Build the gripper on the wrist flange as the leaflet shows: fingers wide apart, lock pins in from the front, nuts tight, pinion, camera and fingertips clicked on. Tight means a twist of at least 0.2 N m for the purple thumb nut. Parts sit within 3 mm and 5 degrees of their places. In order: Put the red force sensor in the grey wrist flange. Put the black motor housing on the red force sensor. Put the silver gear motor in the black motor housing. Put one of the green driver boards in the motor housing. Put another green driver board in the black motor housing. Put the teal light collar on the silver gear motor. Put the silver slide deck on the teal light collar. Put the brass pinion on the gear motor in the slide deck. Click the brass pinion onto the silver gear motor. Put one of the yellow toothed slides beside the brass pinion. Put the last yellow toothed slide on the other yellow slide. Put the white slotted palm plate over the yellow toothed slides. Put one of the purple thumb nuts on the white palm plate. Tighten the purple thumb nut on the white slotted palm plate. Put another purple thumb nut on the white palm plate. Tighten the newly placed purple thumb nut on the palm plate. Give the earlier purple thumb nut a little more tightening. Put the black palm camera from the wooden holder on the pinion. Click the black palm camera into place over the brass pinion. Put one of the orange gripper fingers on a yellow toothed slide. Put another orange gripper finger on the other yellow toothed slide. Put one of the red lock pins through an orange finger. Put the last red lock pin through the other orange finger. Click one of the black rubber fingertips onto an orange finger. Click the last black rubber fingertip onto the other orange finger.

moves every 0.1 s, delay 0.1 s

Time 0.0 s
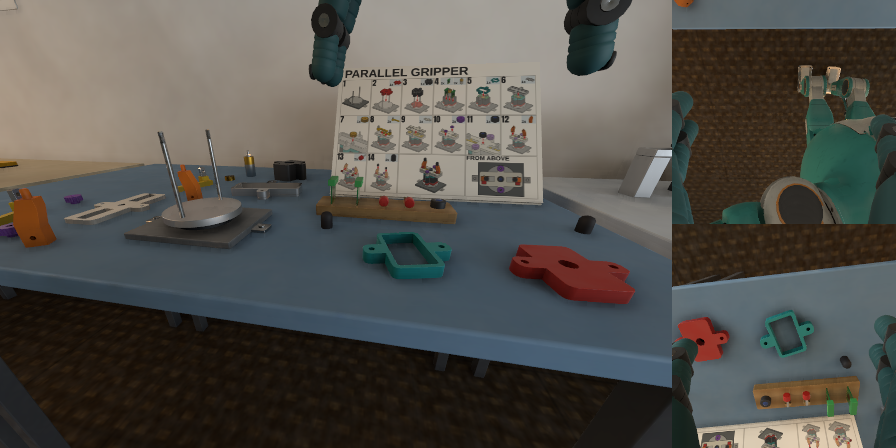C524 R515490292499600500403499524126t500425646i512574647m488574647e584461285 L446458282500600500597500476126t500575645i512426647m488426647e379422259 E514523

hold
R500496500 L500497500
R500489500501500500500e499489497 L500489499501500500500e500487493
R500480499e499479494 L500480498e500474487
R500472498501500500500e499472492 L500474497501500500500e501467483
R500474499501500500500e498473491 L499475498501500500500e502468483
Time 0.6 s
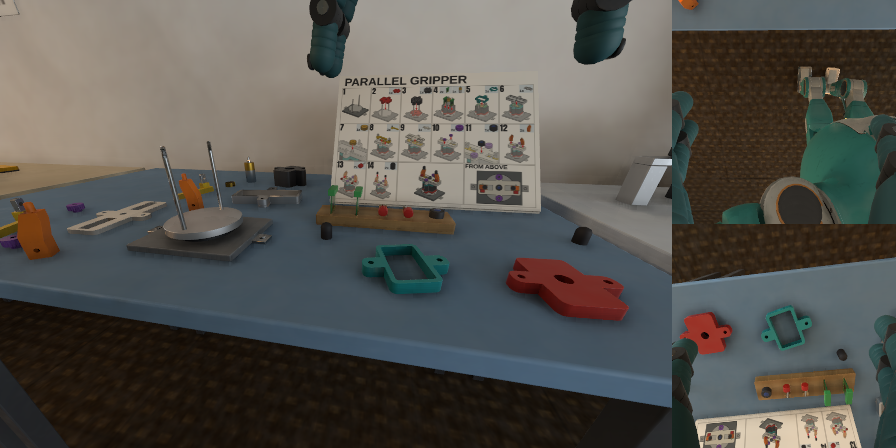C523 R517486291499600501403499526126t500425646i512574647m488574647e586457280 L447453281500600501597500475126t500575645i512426647m488426647e380416255 E514523

R500476500e499474490 L499476499e502468483
R500479500e499475489 L500479499e503467482
R500481500e499477488 L500481500e504467481
R500483500e498478487 L500482501e505467481
R500487500499500500500e498481485 L500486502e507466481
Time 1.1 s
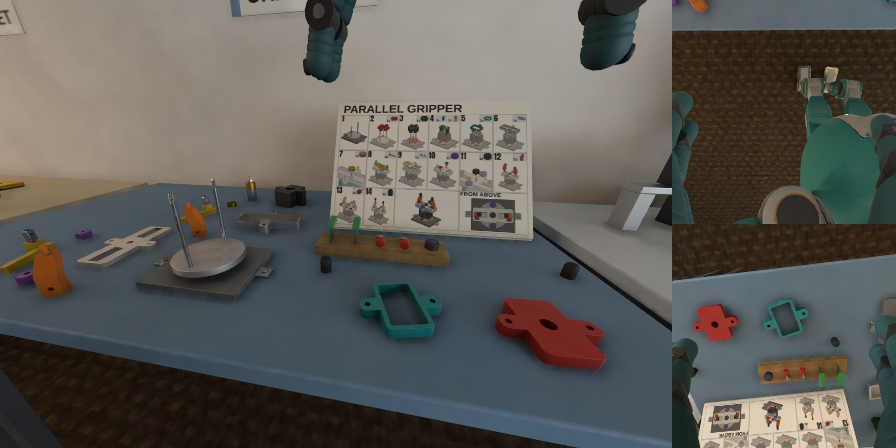C523 R513489291499600502403499524126t500425646i512574647m488574647e581458275 L444456279500600502597500476126t500575645i512426647m488426647e379413243 E514523

R500495501498500500500e498488484 L501493503499500500500e510466483
R501503502e499499491 L501501504498500500500
hold
R500503501499500500500
hold
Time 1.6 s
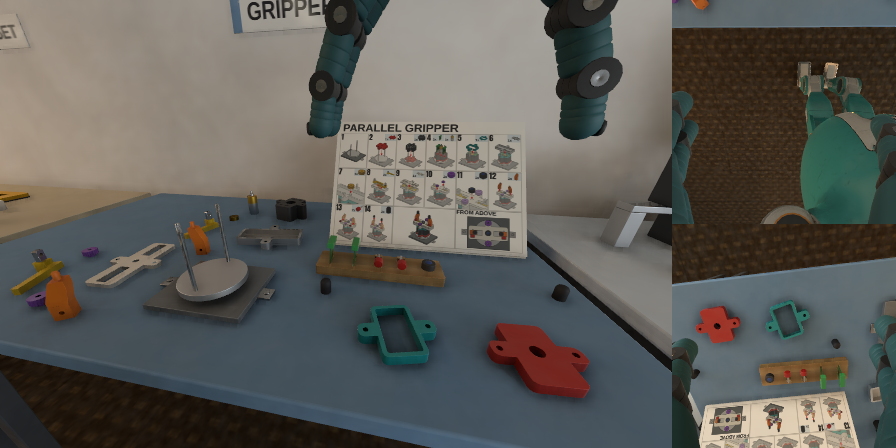C523 R513498291499600499403500525126t500425646i512574647m488574647e581465270 L444464281500600499597500475126t500575645i512426647m488426647e382413240 E514523

hold
E505501
E524504
R500500500 E548508
E562511
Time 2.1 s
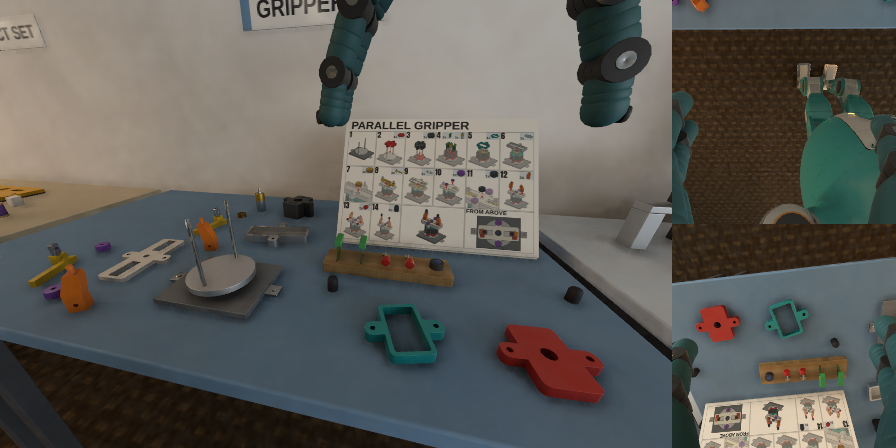C523 R515496290499600499404500528126t500425646i512574647m488574647e582464268 L445464282500600500596500473126t500575645i512426647m488426647e382413243 E519524

E556510
hold
hold
hold
hold
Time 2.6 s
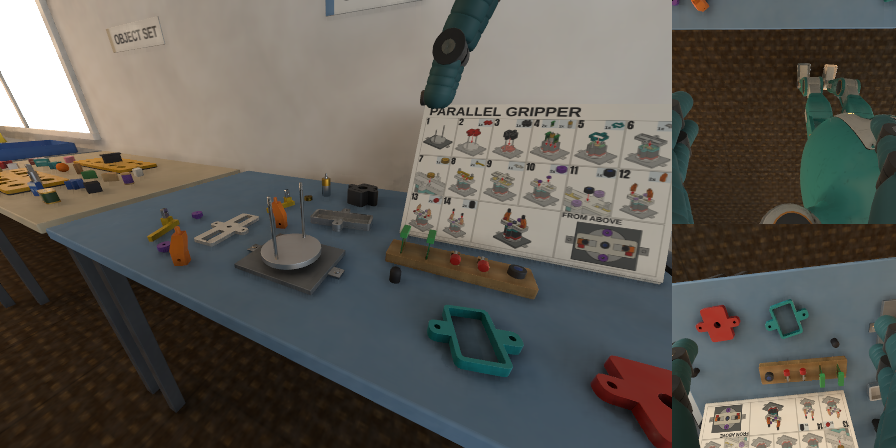C525 R532494288499600499413500550126t500425646i512574647m488574647e592462251 L463461297500600500587500451126t500575645i512426647m488426647e392411274 E530526

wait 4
R500500502501501500500
R500501505503503501500
R500501508505505502500e504498497
R500502511506507502500e505496496
R501502515508509503500e505496496
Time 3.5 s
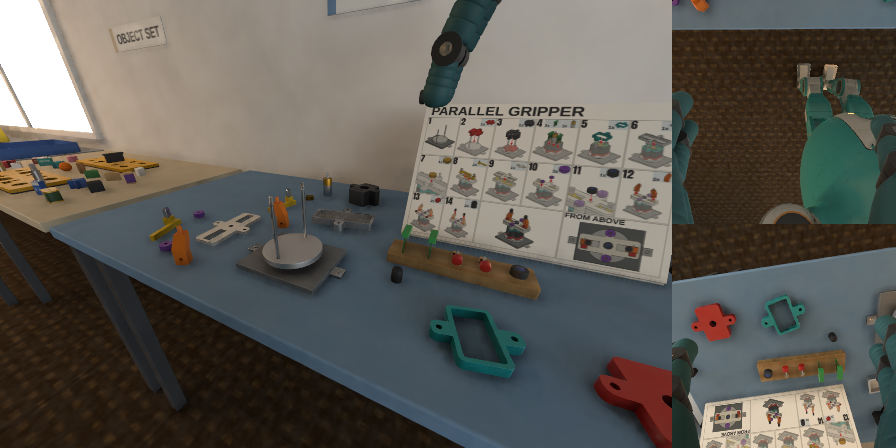C525 R533494291498600505416495555126t500425646i512574647m488574647e594461249 L463461297500600500587500450126t500575645i512426647m488426647e392411275 E530526

R501503519510510504500e506497494
R501502522512512504500e507497494
R503500525514513505500e508496493
R504500528516514507500e510496491
R505496531517514508500e511495489
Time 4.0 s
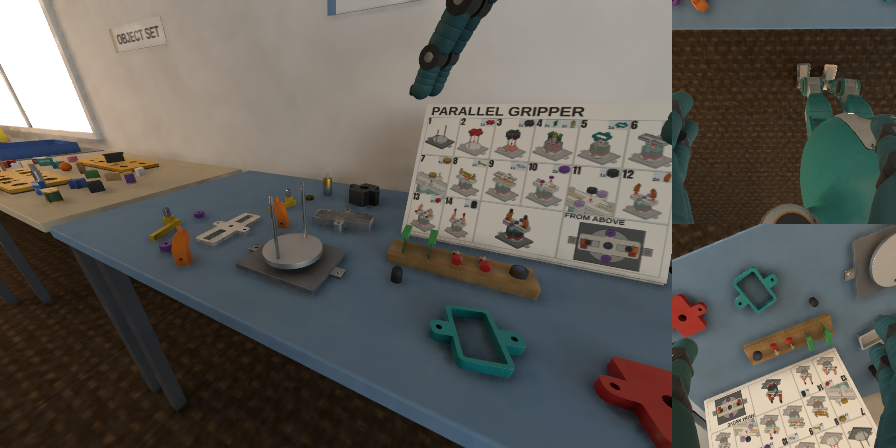C525 R533495303493596527431476569126t500425646i512574647m488574647e598459246 L463461297500600500587500450126t500575645i512426647m488426647e392411275 E530526

R506493532518513509500e511495489
R507491532520513510500e512495487
R507488532521512512500e513494486
R508483530522509513500e513493485
R507482527522507513500e513494484
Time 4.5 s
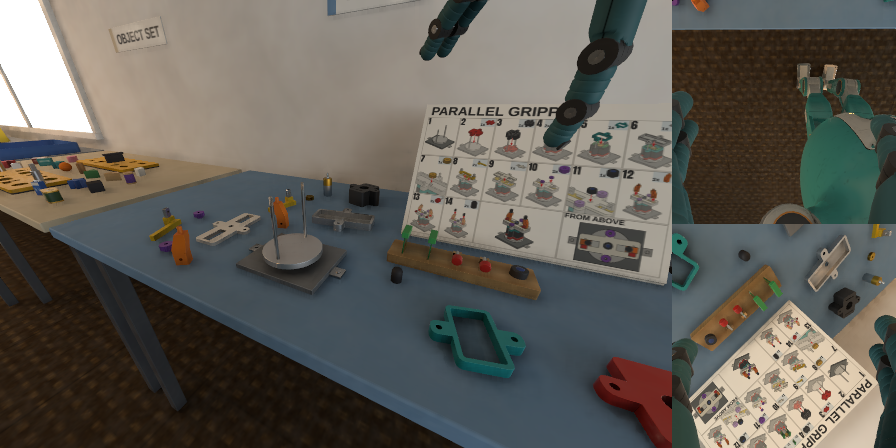C525 R537490322486578561457440568126t500425646i512574647m488574647e604456239 L463461297500600500587500450126t500575645i512426647m488426647e392411275 E530526

R506478523521505514500e513493483
R504476517520501515500e513494482
R502478511519498515500e513495481
R499476504518494514500e513494479
R497474497518490512500e513495478
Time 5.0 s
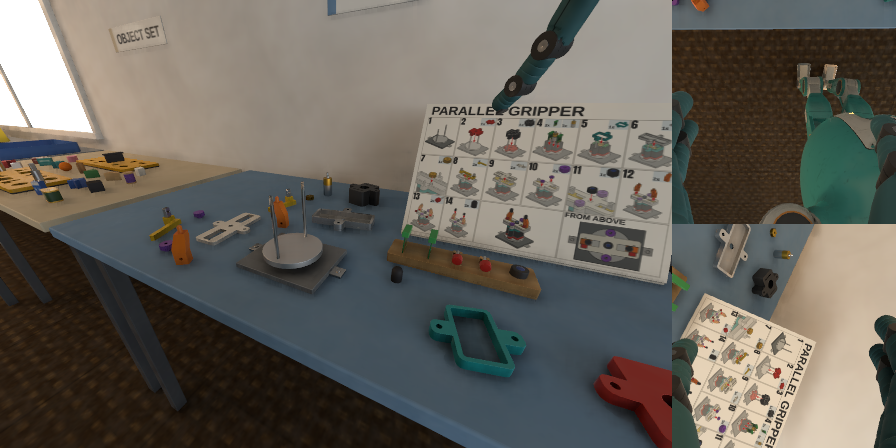C525 R538477332472545585480411541126t500425646i512574647m488574647e610452230 L463461297500600500587500450126t500575645i512426647m488426647e392410274 E530526

R497470490521485506500e514499475
R498465482525481499500e515502472
R499465473528478491500e515503470
R498472465528478485500e515506469
R497480460527478481500
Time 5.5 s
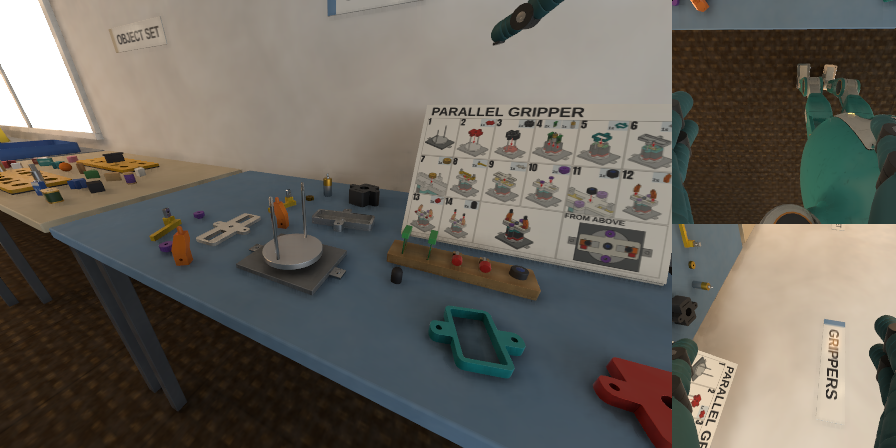C525 R537460322443509582474404492126t500425646i512574647m488574647e618452214 L463461297500600500587500450126t500575645i512426647m488426647e392411275 E530526

R498491456525478477500
R500504453522479475500e509503468
R502516453519480473500e507505470
R506526454516480470500e506503471
R511533456512481469500e504500472
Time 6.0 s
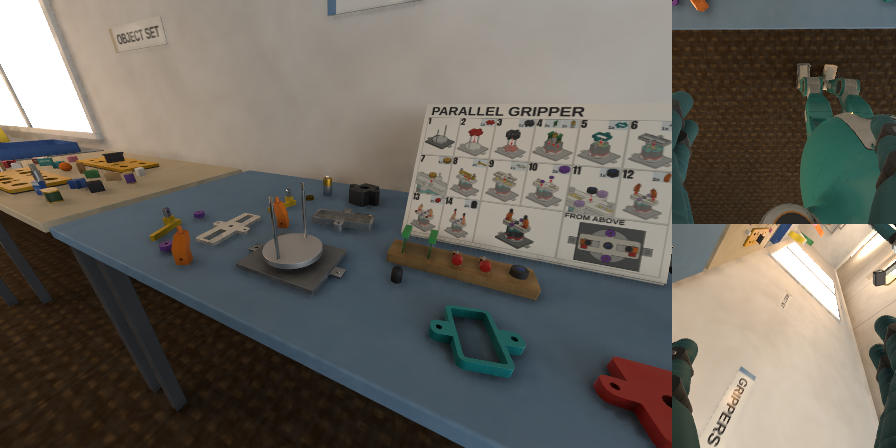C525 R536461297419512557450437441126t500425646i512574647m488574647e622453197 L463461297500600500587500450126t500575645i512426647m488426647e392410274 E530526

R517540459509483469500e503499473
R522541461507485469500e501497474
R528543464503486469500e500497477
R532540466501488470500e499497477
R535537469499490472500e498496479
